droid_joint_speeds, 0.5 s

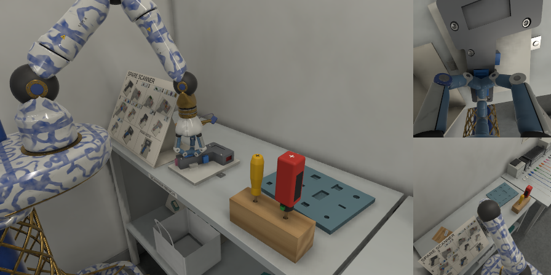R joints 6 41 -20 118 31 26 85, 431 -157 840, 1 0 -100, -71 -71 -1, 0, tips 0 -6 125, 4 0 124, -3 1 124. Torso joints 574. Base. Camera -65 -868 1303, 57 71 -42, 77 -64 -5

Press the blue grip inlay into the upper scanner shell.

[-0.02, -0.05, -0.03, 0.02, -0.02, 0.03, 0.01, 1.00, 0.000, -0.008, 0.005, 0.013, 0.006, 0.008, -0.011, 0.008, 0.008, 0.001, 0.000, 0.000, 0.000]
